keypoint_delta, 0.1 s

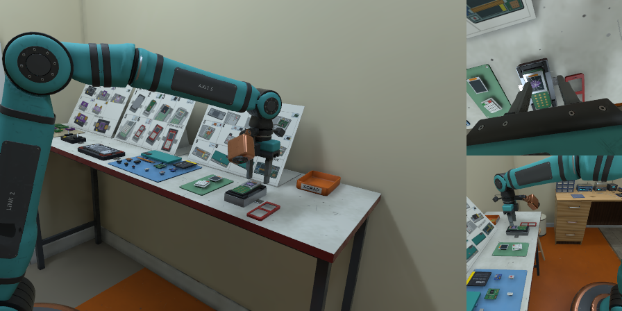R 95 327 925, 1 100 0, 81 -1 -59, 51. Base. Camera 392, 2 27 96, 100 -6 0

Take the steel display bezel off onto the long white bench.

R482511508498499499498500499 B500500500
